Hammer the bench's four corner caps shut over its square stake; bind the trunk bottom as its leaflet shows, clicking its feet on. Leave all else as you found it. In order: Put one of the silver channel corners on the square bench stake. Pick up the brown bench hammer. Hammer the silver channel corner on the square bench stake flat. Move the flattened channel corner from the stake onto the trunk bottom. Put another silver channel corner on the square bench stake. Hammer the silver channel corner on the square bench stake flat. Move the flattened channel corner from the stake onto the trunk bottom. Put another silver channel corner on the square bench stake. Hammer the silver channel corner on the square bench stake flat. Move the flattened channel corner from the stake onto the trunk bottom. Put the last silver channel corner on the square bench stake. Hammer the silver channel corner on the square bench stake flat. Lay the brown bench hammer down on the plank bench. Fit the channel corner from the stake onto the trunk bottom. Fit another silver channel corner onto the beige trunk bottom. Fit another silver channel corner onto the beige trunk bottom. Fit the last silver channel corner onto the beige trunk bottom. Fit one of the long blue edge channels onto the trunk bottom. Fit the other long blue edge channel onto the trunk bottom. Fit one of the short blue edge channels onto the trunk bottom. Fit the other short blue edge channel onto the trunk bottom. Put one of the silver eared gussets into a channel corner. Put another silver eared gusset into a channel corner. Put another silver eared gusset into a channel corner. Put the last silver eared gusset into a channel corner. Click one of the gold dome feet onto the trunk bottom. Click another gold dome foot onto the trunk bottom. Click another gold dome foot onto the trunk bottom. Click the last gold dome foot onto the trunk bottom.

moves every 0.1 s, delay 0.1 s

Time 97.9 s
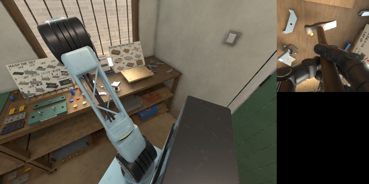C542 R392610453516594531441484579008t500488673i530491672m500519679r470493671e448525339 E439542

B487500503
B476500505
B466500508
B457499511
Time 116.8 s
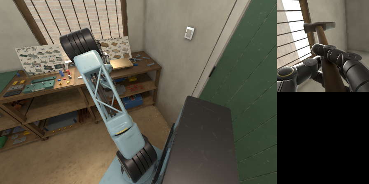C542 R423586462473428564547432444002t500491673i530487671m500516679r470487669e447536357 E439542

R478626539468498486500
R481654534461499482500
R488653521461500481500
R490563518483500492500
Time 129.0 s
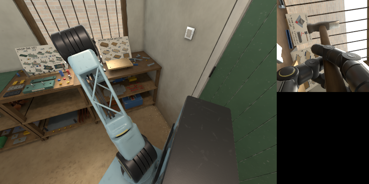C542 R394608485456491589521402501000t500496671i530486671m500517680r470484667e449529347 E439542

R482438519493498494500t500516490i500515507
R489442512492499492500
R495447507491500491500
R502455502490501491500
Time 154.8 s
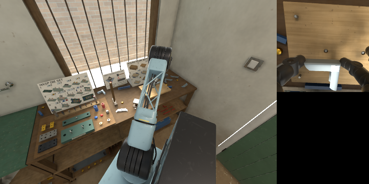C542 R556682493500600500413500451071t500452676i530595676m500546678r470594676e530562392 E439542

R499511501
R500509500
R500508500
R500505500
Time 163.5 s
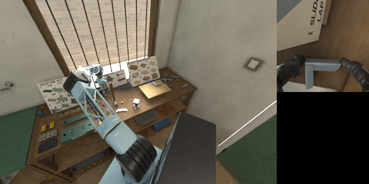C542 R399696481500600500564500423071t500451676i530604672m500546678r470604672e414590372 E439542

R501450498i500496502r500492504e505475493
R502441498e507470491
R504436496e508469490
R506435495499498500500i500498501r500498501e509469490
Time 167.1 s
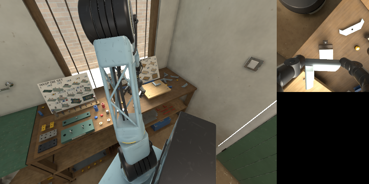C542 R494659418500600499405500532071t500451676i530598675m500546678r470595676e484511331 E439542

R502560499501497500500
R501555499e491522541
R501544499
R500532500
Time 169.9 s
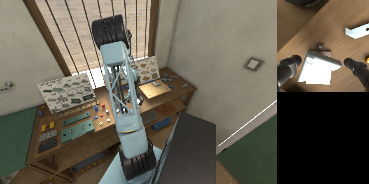C542 R491690425500600503404499527090t500443676i530624658m500556678r470621660e478526359 E439542

R500492500r500502498
R500485500
R500482500m500499500
R500484500
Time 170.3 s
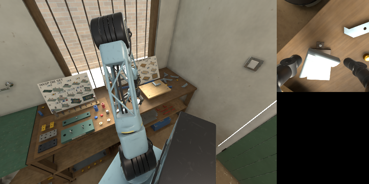C542 R491686425500600503404499527089t500443676i530624657m500555678r470624657e478524357 E439542

R500490500
hold
hold
hold
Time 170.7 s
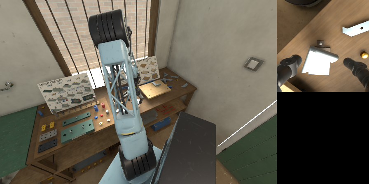C542 R491683425500600503404499527088t500443676i530624657m500554678r470625657e478522353 E439542

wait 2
Rt500498501i500499501m500502501r500498502
Rt500489503i500491508m500510503r500491508
Rt500481504i500479515m500518503r500479515
Rt500472501i500476516m500528500r500477516
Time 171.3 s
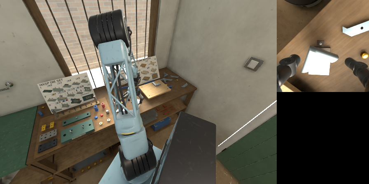C542 R491683425500600503404499527108t500434679i530616665m500565681r470616665e478522353 E439542

Rt500477498i500475513m500520498r500475513
Rt500485497i500487505m500514497
Rt500489497m500509498
Rt500494498m500506499r500497501
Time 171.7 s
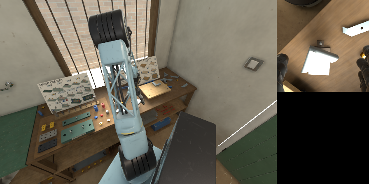C542 R491683425500600503404499527150t500412678i530590679m500586679r470592677e478522353 E439542

hold
R500493500t500503499i500497500m500495500r500495500
R500480500t500506499i500493500m500491500r500492500
R500467500t500509499i500490500m500489500r500490500
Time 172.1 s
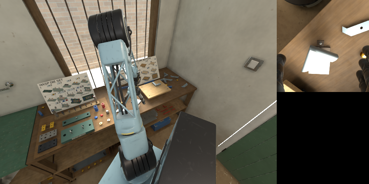C542 R491681425500600503404499527152t500410676i530588678m500587678r470587678e478522353 E439542

R500459500t500510500i500490500m500490500r500490500
R499456500t500510500i500490500m500490500r500490500
R499455500t500508500i500490500m500490500r500490500
R499454501t500507500i500490500m500489500r500490500
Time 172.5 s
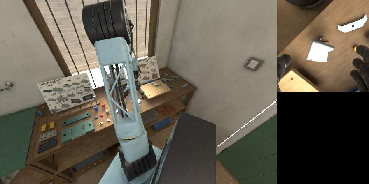C542 R491662425500600503404499527126t500423676i530573678m500572678r470573678e481514338 E439542

R499455501t500506500i500489500m500489500r500489500
R498455501t500507500i500489500m500489500r500489500
R497455501500501500500t500508500i500489500m500489500r500489500
R497455501500503500500t500508499i500489500m500489500r500489500
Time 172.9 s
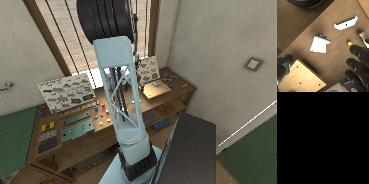C542 R490645425500600503404499527107t500429676i530562678m500560678r470561678e484510330 E439542

R496455502499506500500t500509499i500489500m500488500r500488500
R496455502499508499500t500510500i500489500m500488500r500488500
R495455502499509499500t500510500i500488500m500488500r500488500
R494455502499510500500t500511500i500488500m500495500r500489500
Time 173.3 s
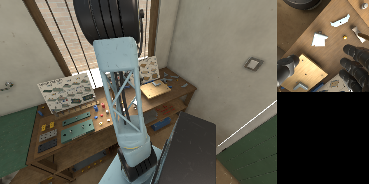C542 R488624425501600503407499537080t500441676i530547678m500544678r470545678e489506318 E439542

R492456503499512500500t500510500i500495500m500495500r500495500
R491456504499512500500t500510500i500495500m500496500r500496500
R489456504499512500500t500510500
R487457505499513500500t500501500i500499500m500499500r500499500
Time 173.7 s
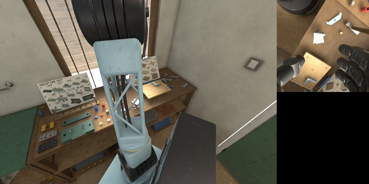C542 R485608426501600503413499550065t500451676i530540678m500539678r470539678e490505314 E439542

R484459506499514500500t500503500i500497500m500497500r500497500
R478462507499513500500i500499500m500499500r500499500
R473466509499513500500t500505500
R467475511499513500500t500505500m500501500r500501500
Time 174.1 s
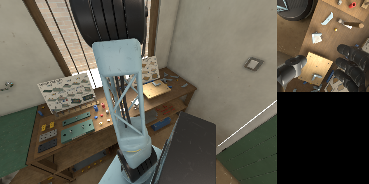C542 R476589429501600501426500567059t500455676i530538678m500537678r470537678e489506314 E439542

R461487513500513500500t500501500
R456496514500513501500t500503499i500498499m500499499r500499499e477507517
R455500515500513501500t500503500i500501500m500500499r500501500
R456501515500512500500i500501500
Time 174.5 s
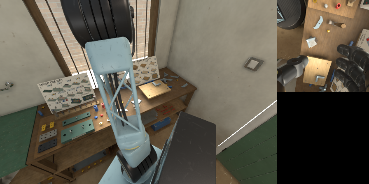C542 R462585433501600501438500579056t500458676i530537678m500537678r470537678e483507319 E439542

R457501514500511500500m500501500r500501500
R457502513500510501500
R457503514500509501500
R465507511500507501500
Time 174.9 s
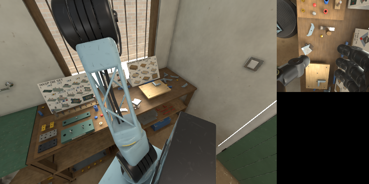C542 R444586439501600500452500587055t500460676i530538678m500538678r470538678e473511326 E439542

R479514507500504500500
R492514502
R498507501
hold
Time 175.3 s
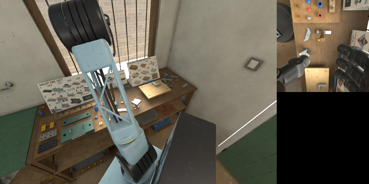C542 R436591441501600500456501590055t500460676i530538678m500538678r470538678e467514331 E439542

R500500500
hold
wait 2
R500503500e500503499
R500509500e500509500
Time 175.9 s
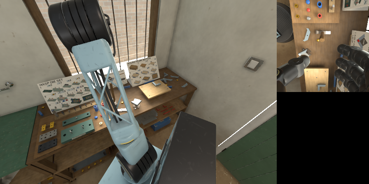C542 R436591441501600500456500590055t500460676i530538678m500538678r470538678e467514331 E439542

R500516500e500516500
R500521500e500520500
R500526500e500522500
R500526499e500522500
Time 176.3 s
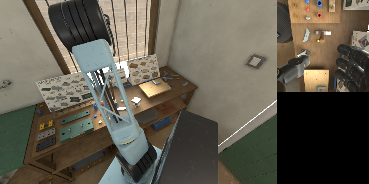C542 R435592441501600500456500590055t500460676i530538678m500538678r470538678e467513331 E439542

R500524500e500522499
R500521500e500522499
R500521500e500522500
R500521500e500522500
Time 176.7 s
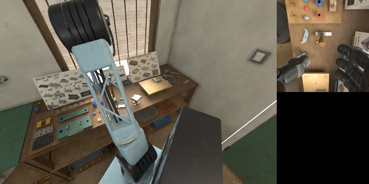C542 R435592441501600500456500590055t500460676i530538678m500538678r470538678e467514331 E439542

R500521500e500522500
R500522500e500522500
R500521500e500522500
R500521500e500522500
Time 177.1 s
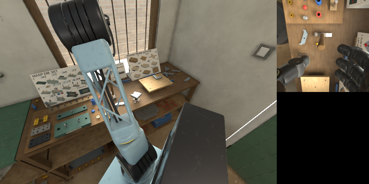C542 R435593441501600500456500590055t500460676i530538678m500538678r470538678e467513331 E439542

R500521500e500522499
R500523500e500522500
R500522499e500522500
R500518500e501522499
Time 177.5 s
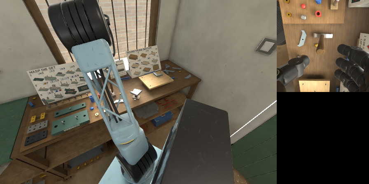C542 R435593441501600500456500590055t500460676i530538678m500538678r470538678e467513331 E439542

R500512500e501519499
R500506500e500510500
Re500503500
hold
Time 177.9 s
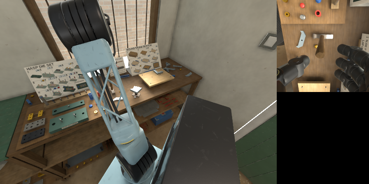C542 R435590441501600500456500590055t500460676i530538678m500538678r470538678e467514330 E439542

hold
R507492499500502500500t500497500i500503500m500503501r500503501
R517485497500504500500t500493500i500507500m500507501r500506501
R535485494500508501500t500490500i500510500m500510500r500509500
R550492491500512501500t500488500i500511500m500511500r500511500
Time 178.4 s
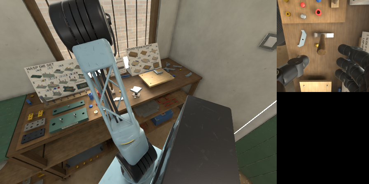C542 R438588441501600500458500591059t500458676i530541678m500540678r470541678e469513330 E439542

R561498489500516500500t500488500i500511500m500511500r500512500
R564499488500518500500t500488500i500511500m500511500r500512500
R565502488500520500500t500488500i500512500m500512500r500512500
R565507488500521500500t500490500i500509500m500509500
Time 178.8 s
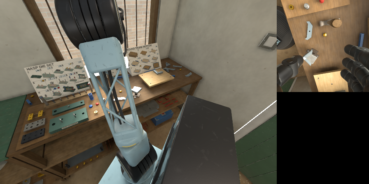C542 R465586437499600500482500598089t500443676i530556678m500555678r470556678e481508321 E439542

R557522489499521499500
R548538492499521499500
R535553494500519499500
R525560495500517499500
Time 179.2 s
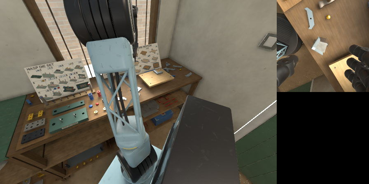C542 R485594433499600500508500600103t500436676i530562678m500562678r470562678e485507320 E439542

R516564496500512499500
R510565499501508500500
R506562498
R503556499
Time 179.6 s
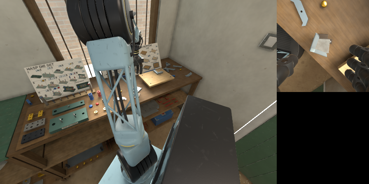C542 R494623432499600500528501596104t500435676i530563678m500562678r470562678e481510327 E439542

R500544500
R500530500
R500515499
hold
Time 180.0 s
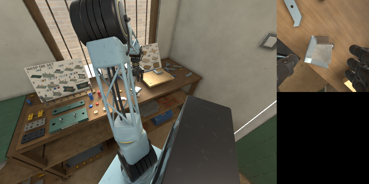C542 R494639432499600500528500596104t500435676i530563678m500562678r470562678e479512333 E439542

R499501500
hold
hold
hold
R500508499
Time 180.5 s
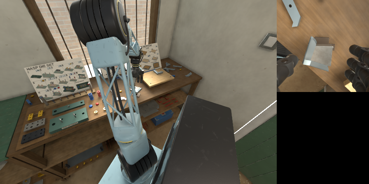C542 R494640432499600500528500596104t500435676i530563678m500562678r470562678e478512333 E439542

R500517498
R500522498
R500521499e491506511
R501516499e490506510
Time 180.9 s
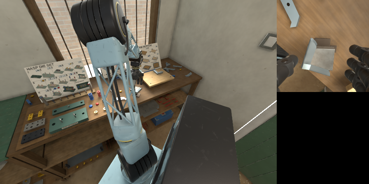C542 R494646431499600500528500596104t500435676i530563678m500562678r470562678e477514336 E439542

R501511501e491505508
R503504503
R504501505
R504500505
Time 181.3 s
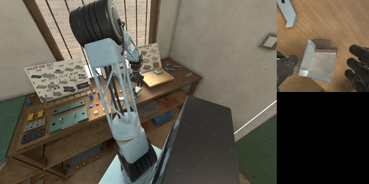C542 R495651432499600500528500596104t500435676i530563678m500562678r470562678e474516340 E439542

R503500505e494504505
R503500505
R503500506
R505499506
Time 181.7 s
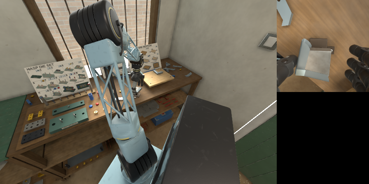C542 R496651434499600500528500596104t500435676i530563678m500562678r470562678e472517342 E439542

R504500506
hold
R501500501
R499499497t500502500
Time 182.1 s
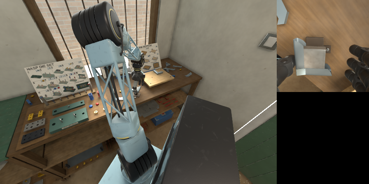C542 R497651436499600500528500596106t500433676i530563678m500562678r470562678e472518343 E439542

R498497494
R498493493
R499489495e507494491
R499484497e508494490
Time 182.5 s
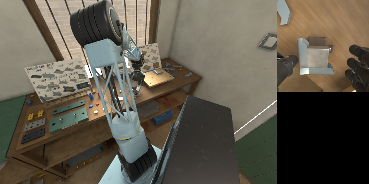C542 R497649434499600501528500596105t500435676i530563678m500562678r470562678e474516340 E439542

R500480499e507494489
R499480499
R500482499
R500489499
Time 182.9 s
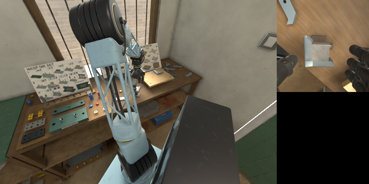C542 R497643434499600501528499596105t500435676i530563678m500562678r470562678e476514336 E439542

hold
hold
hold
R500488500t500502500i500499500m500499500r500499500
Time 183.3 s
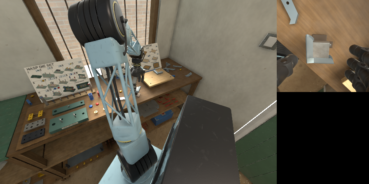C542 R497640433499600500528500596105t500435676i530563678m500562678r470562678e476513335 E439542

R500474500t500505500i500496500m500496500r500496500
R499459499t500509500i500492500m500492500r500492500
R498451500t500511500i500490500m500490500r500490500
R496443501t500509500i500489500m500489500r500489500
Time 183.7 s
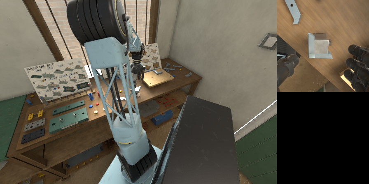C542 R496628433499600501528499596094t500440676i530557678m500557678r470557678e480510328 E439542

R494440501499499500500t500506500i500489500m500489500r500489500
R489440502499495499500t500505500i500488500m500488500r500489500
R484442503499490500500t500506500i500489500m500489500r500489500
R476445504499485500500t500509500i500495500m500495500r500495500
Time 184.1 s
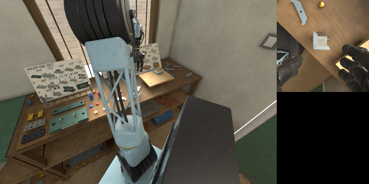C542 R494606434500600501525499597075t500447676i530545678m500545678r470545678e483508322 E439542

R467451504499483500500t500511500i500496500m500496500r500496500
R455465506499481500500t500502500
R446479507499480500500t500504499i500495499m500495499r500495499
R440491509499479500500t500502500i500499500m500499500r500499500
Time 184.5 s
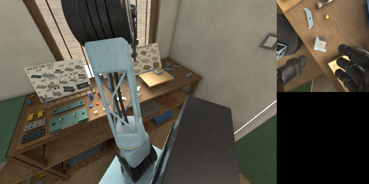C542 R481586435500600501503499600059t500456676i530539678m500539679r470539679e483507320 E439542

R438498509500479500500t500502500i500499500r500499500
R439501508500481500500t500505500i500499500m500499500r500499500
R440501507500483501500t500502500i500501500m500501500r500501500
R445502507500485501500
